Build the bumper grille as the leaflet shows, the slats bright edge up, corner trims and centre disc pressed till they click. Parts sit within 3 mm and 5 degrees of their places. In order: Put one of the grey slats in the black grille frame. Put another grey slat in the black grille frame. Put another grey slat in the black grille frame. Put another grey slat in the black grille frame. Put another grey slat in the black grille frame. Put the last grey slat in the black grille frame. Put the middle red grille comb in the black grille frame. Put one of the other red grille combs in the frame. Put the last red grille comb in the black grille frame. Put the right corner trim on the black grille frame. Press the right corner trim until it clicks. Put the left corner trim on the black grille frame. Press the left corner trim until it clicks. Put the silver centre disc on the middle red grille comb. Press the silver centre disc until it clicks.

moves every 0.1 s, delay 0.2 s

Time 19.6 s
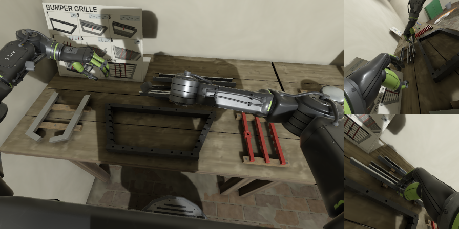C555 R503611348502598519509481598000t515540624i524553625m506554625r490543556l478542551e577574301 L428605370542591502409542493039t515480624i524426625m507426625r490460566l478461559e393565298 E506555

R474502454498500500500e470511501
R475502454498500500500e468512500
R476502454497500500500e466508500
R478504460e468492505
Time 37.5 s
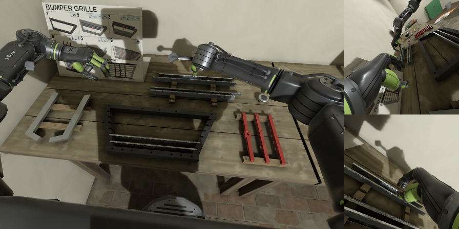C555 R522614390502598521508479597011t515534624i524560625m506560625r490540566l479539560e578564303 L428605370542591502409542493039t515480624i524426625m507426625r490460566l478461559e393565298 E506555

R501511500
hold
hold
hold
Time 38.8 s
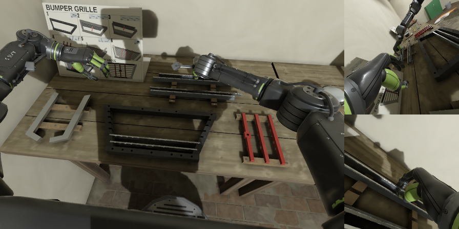C555 R524626394502597522508478597008t515537623i524560625m506560625r490540566l479539560e574571303 L428605370542591502409542493039t515480624i524426625m507426625r490460566l478461559e393566298 E506555

hold
Rt500499501i499494500m500495500
Rt501504499i499496499m500497499
Rt503520492i497490496m499491495r500500498l500500498
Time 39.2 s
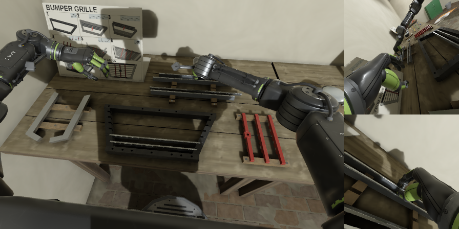C555 R524626394502597522508478597004t515538624i524557626m506557626r490540566l479539560e574571303 L428605370542591502409542493039t515480624i524426625m507426625r490460566l478461559e393566298 E506555

Rt505533482i496483491m499484490r500500497
Rt506536479i496482491m499483490l501500497
Ri496481491m499483490r500500497
Rr500500497l501501498
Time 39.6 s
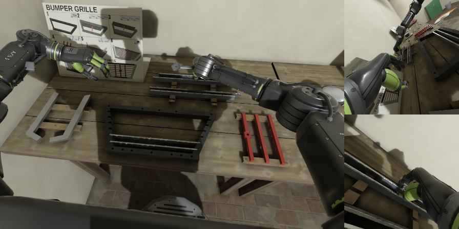C555 R524626394502598522508478597000t515541623i523555625m506555624r490540564l478539558e574571303 L428605370542591502409542493039t515480624i524426625m507426625r490460566l478461559e393566298 E506555

Rt506534480l501501498
Rr500500497l500500498
R500499499i491483492l500500498
R500491499
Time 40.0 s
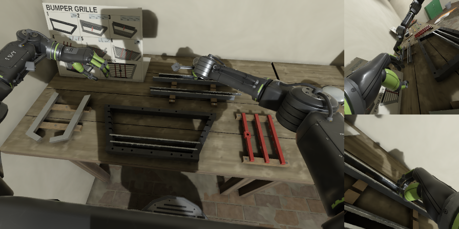C555 R524627394502598522508478597000t517540623i528554625m504554624r490540560l479540555e574571303 L428605371542591502409542493039t515480624i524426625m507426625r490460566l478461559e393566298 E506555

R500481499t503536479r500501498l500501498
R500472500
R500469498e504484503
R496472489i491484492r500501499l500501499e506485502
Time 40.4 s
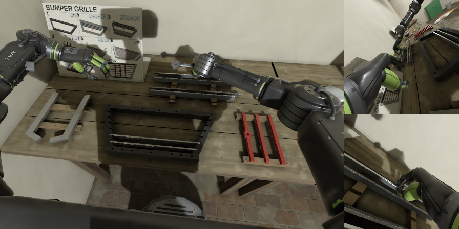C555 R524623393502598522508478597000t517540623i529552625m504554624r490540558l479540553e575569303 L428605370542591502409542493039t515480624i524426625m507426625r490460566l478461559e393566298 E506555

R491478480e507490500
R483488469499500501500i492482491r499501499l500501499e505498499
R478496459498500501500e503502499
R474500454498500500500e500504499
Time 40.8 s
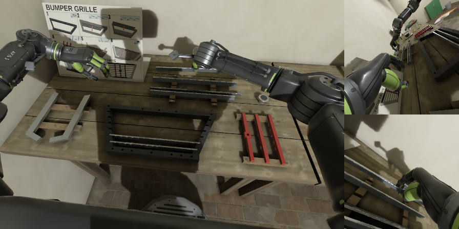C555 R522612389502597522508477597000t516540623i525554625m504554624r490542557l478542552e578563303 L428605370542591502409542493039t515480624i524426625m507426625r490460566l478461559e393566298 E506555

R474501452497500500500e497505500
R474502452e494505501
R474502453498500500500e490506502
R474501453497500501500e486505503
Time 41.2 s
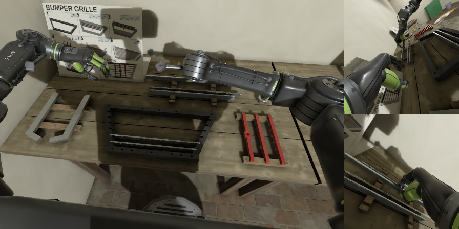C555 R510611368501598519508481598000t515541623i524554625m504554624r490542556l478542551e579565303 L428605370542591502409542493039t515480624i524426625m507426625r490460566l478461559e393565298 E506555

R474501452
R474501452498500500500
R473501452497500500500
R473501453e473509503
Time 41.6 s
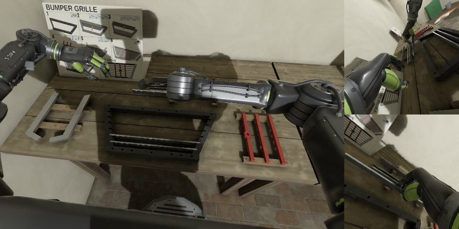C555 R500611350500599517509483598000t515541623i524554625m504554624r490542556l478542551e575567304 L428605370542591502409542493039t515480624i524426625m507426625r490460566l478461559e393565298 E506555

R474502454498500500500e470509502
R478504458498500500500t503536478m501485491r500501499e472511500
R481508464498500500500e475511499
R489513477e484509498
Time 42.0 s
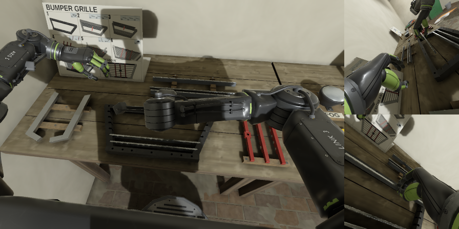C555 R488613327500599514509486599000t515541623i524554625m504554624r490542556l478542551e561573305 L428605371542591502409542493039t515480624i524426625m507426625r490460566l478461559e393566298 E506555

R496516489499500500500
R499510496
hold
R501499499
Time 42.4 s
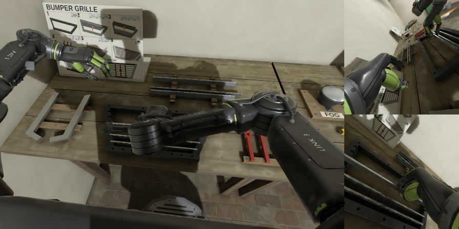C555 R484618319500599512509488599000t515541623i524554625m505555624r490543556l478542551e557576304 L428605371542591502409542493039t515480624i524426625m507426625r490460566l478461559e393565298 E506555

hold
hold
R500500497502500501500
R500501496503501501500
R500502496503501501500t503535479m500485492
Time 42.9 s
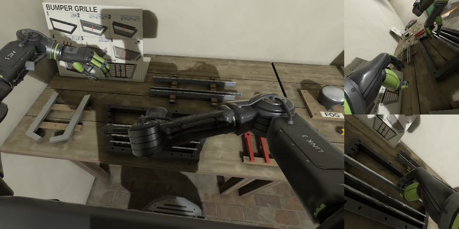C555 R483619319500599513509487599000t515541623i524554625m505555624r490543556l478542551e557577304 L428605371542591502409542493039t515480624i524426625m507426625r490460566l478461559e393565298 E506555

R501503498
R501503499
R501503499i496480490m503483490
R501503499
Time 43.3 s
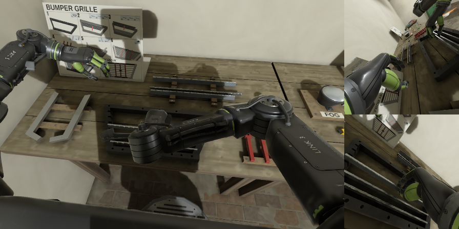C555 R483620318499599516510484598000t514541623i523554625m501554624r490543556l478542551e556578303 L428605371542591502409542493039t515480624i524426625m507426625r490460566l478461559e393566298 E506555

R501505499
R501499499500500500500m498486493
Rm497487494
hold
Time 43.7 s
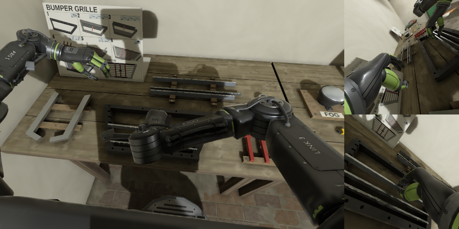C555 R483621318498599516510484598000t514541623i522554625m508555624r490543556l478542551e556579303 L428605371542591502409542493039t515480624i524426625m507426625r490460566l478461559e393566299 E506555

Rm499484492
hold
hold
hold
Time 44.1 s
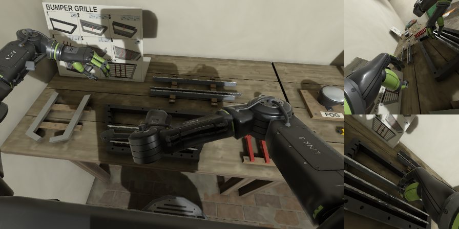C555 R483621318499599516510484598000t513541623i522555625m507555625r490543556l478542551e557579303 L428605371542591502409542493039t515480624i524426625m507426625r490460566l478461559e393565298 E506555

R501495499
R501492499
hold
Ri497482491m497483490
